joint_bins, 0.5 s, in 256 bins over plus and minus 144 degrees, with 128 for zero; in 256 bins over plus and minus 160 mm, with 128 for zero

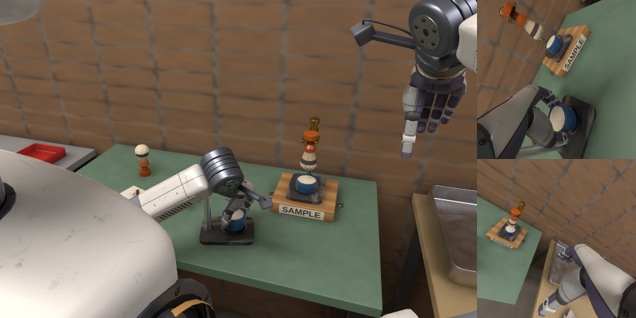R joints 113 53 -89 102 80 -82 49, 582 -243 344, 0 0 -100, 100 0 0, 96, tips 15 -12 123, 21 106 124, 4 106 125, -13 107 122, -28 104 102. L joints 40 13 -44 99 3 -98 31, 593 103 52, 1 29 -96, -100 6 0, 50, tips 16 -9 125, 24 -75 125, 7 -73 125, -10 -42 56, -22 -41 51. Torso joints 679. Base. Camera -16 -255 584, 77 44 -47, 49 -87 -1

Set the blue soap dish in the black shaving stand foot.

128 128 128 128 128 128 128 255 128 128 128 128 128 128 128 128 128 128 128 128 128 128 128 127 128 128 127 128 130 129 94 128 128 128 128 128 128 128 128 128 128 128 128 128 128 128 128 128 128 128
